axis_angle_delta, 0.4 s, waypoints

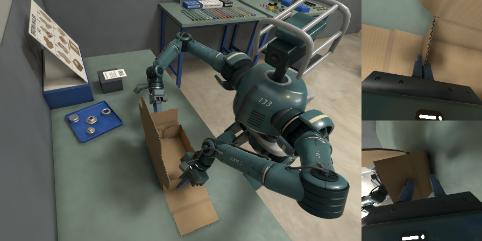R 451 -162 86, 19 73 -65, -3 -66 -75, 42. L 472 126 20, 48 -3 -88, -5 -100 1, 2. Base. Camera 673 428 717, -35 -61 -71, -90 42 9

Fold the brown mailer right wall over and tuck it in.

right position: 0.1 2.5 0.1; rotation: -0.74 -0.41 -0.52 6.5; gripper: 6.2
left position: -0.1 0.1 -1.4; rotation: 0.70 -0.70 0.14 0.5; gripper: 0.0
base: 0.0 0.0 0.0
